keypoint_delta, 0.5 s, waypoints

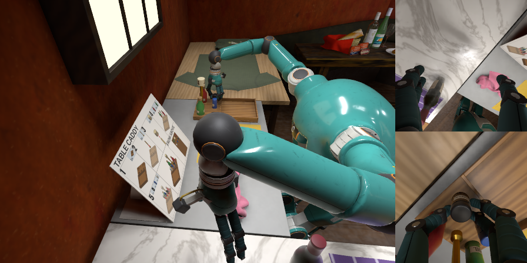R 72 659 1176, -2 100 -5, 70 -3 -72, 24, tips 0 -23 145, 12 22 146, -12 14 146. L 21 444 262, 0 100 1, -44 -1 90, 126, tips 0 75 145, 12 -74 147, -12 -74 147. Base. Camera 711, -2 61 79, 100 4 0

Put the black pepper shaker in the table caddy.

R499502499488500518517499488t500492500i500508500m500518500 L499501501502500500500500499 B499500500
